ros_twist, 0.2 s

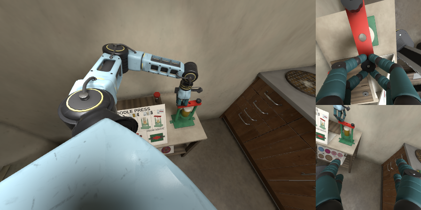R 457 -335 453, 45 68 -58, 89 -33 30, 112, tips 19 -66 131, 19 66 131, -19 66 131, -19 -66 131. L 455 248 248, 0 0 -100, -69 -72 0, 2, tips 20 7 130, 19 -11 131, -19 -7 130, -19 10 131. Base. Head 49 54. Camera 103 54 757, 38 44 -81, 75 -66 0

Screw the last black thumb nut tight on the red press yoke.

right_twist: {linear: {x: 0.000, y: 0.000, z: 0.000}, angular: {x: 0.00, y: 0.00, z: 0.00}}
right_gripper: {position: 0.112}
right_thumb: {thumb_x: 0.000, thumb_y: 0.000, thumb_z: 0.000}
right_index: {index_x: 0.000, index_y: 0.000, index_z: 0.000}
right_middle: {middle_x: 0.000, middle_y: 0.000, middle_z: 0.000}
right_ring: {ring_x: 0.000, ring_y: 0.000, ring_z: 0.000}
left_twist: {linear: {x: 0.000, y: 0.001, z: -0.002}, angular: {x: 0.00, y: 0.00, z: -0.04}}
left_gripper: {position: 0.000}
left_thumb: {thumb_x: 0.000, thumb_y: 0.000, thumb_z: 0.000}
left_index: {index_x: 0.000, index_y: 0.000, index_z: 0.000}
left_middle: {middle_x: 0.000, middle_y: 0.000, middle_z: 0.000}
left_ring: {ring_x: 0.000, ring_y: 0.000, ring_z: 0.000}
cmd_vel: {linear: {x: 0.000, y: 0.000}, angular: {z: 0.00}}
head: {pan: 0.00, tilt: 0.00}
